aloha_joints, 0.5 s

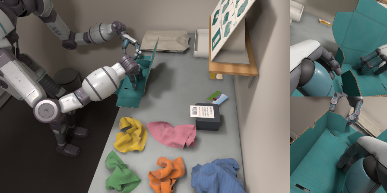R joints 67 25 -49 91 72 -74 -48, 698 18 823, 7 1 -100, -2 100 1, 69, tips 21 13 153, 29 103 154, 6 101 154. L joints 19 24 10 114 71 -64 21, 605 225 860, 3 -83 -55, -100 -3 1, 44, tips 21 -26 153, 30 -91 155, 6 -90 155. Torso joints 472. Base. Camera 1023 -957 1728, -19 68 -71, 98 21 -7
[0.329, 0.419, 0.169, 1.983, 1.235, -1.115, 0.374, 0.37, 0.021, -0.026, 0.153, 0.030, -0.091, 0.155, 0.006, -0.090, 0.155, 1.165, 0.439, -0.855, 1.593, 1.255, -1.290, -0.834, 0.58, 0.021, 0.013, 0.153, 0.029, 0.103, 0.154, 0.006, 0.101, 0.154, 0.472, 0.000, 0.000, 0.000]

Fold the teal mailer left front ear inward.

[0.551, 0.603, -0.015, 2.020, 1.101, -1.393, 0.498, 0.52, 0.021, -0.017, 0.153, 0.030, -0.100, 0.155, 0.006, -0.099, 0.155, 1.157, 0.436, -0.866, 1.574, 1.244, -1.282, -0.849, 0.55, 0.021, 0.015, 0.153, 0.030, 0.100, 0.154, 0.006, 0.101, 0.155, 0.472, 0.000, 0.000, 0.000]
